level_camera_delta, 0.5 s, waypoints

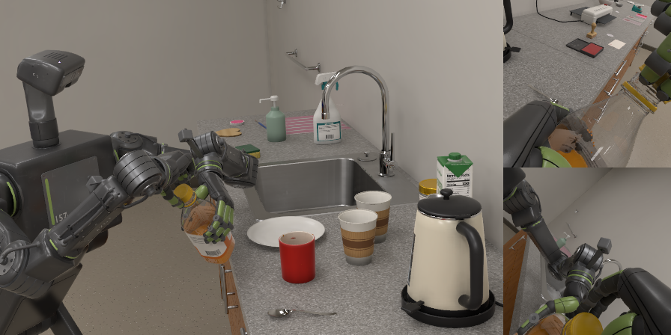R -175 447 1304, 27 82 51, 7 -54 84, 33, tips 15 23 124, 23 69 125, 6 72 125, -10 43 56, -22 41 51. L -155 549 1357, -50 69 -53, -78 -8 62, 49, tips 14 -14 124, 21 -80 125, 4 -76 130, -13 -81 122, -27 -86 110. Camera 696, -2 29 96, 100 7 0

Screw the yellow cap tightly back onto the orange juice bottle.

R499502499499499503485t502517496i499492498m500493499r500500500l501499501 L500498500501500498486t505448479i500529493m501533487r500507499l500500500
